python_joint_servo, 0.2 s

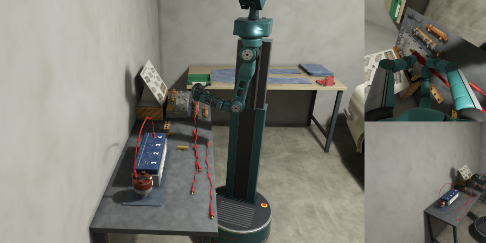R joints 90 2 104 -85 -72 -106, -131 -379 244, -73 -25 -64, 60 20 -77, 17, tips 0 -29 152, 9 5 150, -9 5 150. Torso joints 824. Base. Camera 1849 287 1069, -83 -33 -44, -37 93 -1
arm.servo_j([1.571, 0.029, 1.815, -1.490, -1.255, -1.848])
arm.gripper.move(0.017)
arm.move_thumb(0.000, -0.029, 0.152)
arm.move_index(0.009, 0.005, 0.150)
arm.move_middle(-0.009, 0.005, 0.150)
torso.move(0.824)
base.move(0.000, 0.000, 0.000)

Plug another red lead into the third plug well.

arm.servo_j([1.580, 0.056, 1.912, -1.569, -1.221, -1.928])
arm.gripper.move(0.016)
arm.move_thumb(0.000, -0.030, 0.153)
arm.move_index(-0.008, -0.005, 0.138)
arm.move_middle(0.008, -0.005, 0.138)
